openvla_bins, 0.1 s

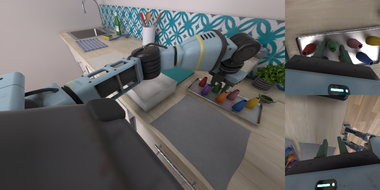R 316 192 70, 0 70 71, -46 63 -62, 32. L 374 -35 473, 26 57 78, 43 65 -62, 46. Base. Head 49 46. Camera 1243, 0 -70 -72

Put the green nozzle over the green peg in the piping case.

128 128 128 128 128 128 74 128 128 129 128 128 128 107 128 128 128 128 128
